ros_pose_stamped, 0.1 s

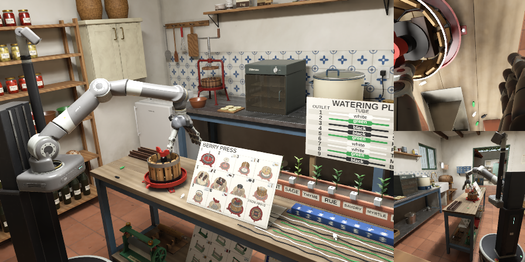R 647 345 191, 0 0 -100, 62 79 0, 152, tips 0 -91 176, 30 90 178, 0 90 178, -30 91 178. Base. Camera 1147 -1282 799, -24 92 -30, 97 23 -8
pose: {position: {x: 0.6474, y: 0.3446, z: 0.1908}, orientation: {x: -0.326, y: -0.945, z: -0.001, w: 0.002}}
gripper: {position: 0.1523}
thumb: {thumb_x: 0.0000, thumb_y: -0.0911, thumb_z: 0.1764}
index: {index_x: 0.0303, index_y: 0.0904, index_z: 0.1779}
middle: {middle_x: 0.0000, middle_y: 0.0904, middle_z: 0.1781}
ring: {ring_x: -0.0303, ring_y: 0.0906, ring_z: 0.1780}
base: {forward: 0.0000, left: 0.0000, turn_left: 0.000}

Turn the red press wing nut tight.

pose: {position: {x: 0.6265, y: 0.3166, z: 0.1910}, orientation: {x: -0.325, y: -0.946, z: -0.001, w: 0.000}}
thumb: {thumb_x: 0.0000, thumb_y: -0.0925, thumb_z: 0.1756}
index: {index_x: 0.0303, index_y: 0.0904, index_z: 0.1778}
middle: {middle_x: 0.0000, middle_y: 0.0899, middle_z: 0.1777}
ring: {ring_x: -0.0303, ring_y: 0.0907, ring_z: 0.1779}
